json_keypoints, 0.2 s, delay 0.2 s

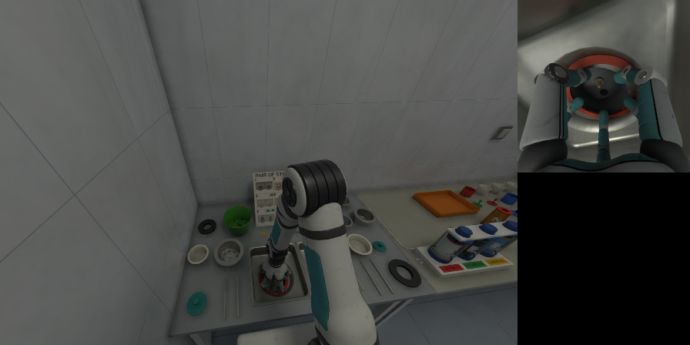R 394 60 791, 0 1 -100, 95 31 0, 72, tips 0 -44 147, 37 -12 146, 26 35 147, -26 36 147, -42 -13 147. Base. Camera 29 175 1649, 82 -10 -57, -13 -99 0
{"arm": {"points": [394.6, 58.9, 910.6, 350.6, 46.0, 790.5, 438.2, 74.2, 790.7], "thumb": [0.0, -43.7, 146.7], "index": [37.1, -11.9, 146.4], "middle": [25.9, 35.4, 146.8], "ring": [-26.4, 35.8, 146.5], "little": [-42.0, -13.5, 146.6]}, "base": [0.0, 0.0, 0.000]}

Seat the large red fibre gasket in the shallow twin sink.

{"arm": {"points": [396.0, 55.5, 908.2, 360.8, 44.1, 788.1, 432.0, 67.0, 788.3], "thumb": [0.0, -34.3, 146.8], "index": [32.4, -10.6, 146.5], "middle": [20.8, 28.6, 146.8], "ring": [-20.6, 28.5, 146.6], "little": [-33.1, -10.9, 146.7]}, "base": [-0.1, 0.2, 0.000]}
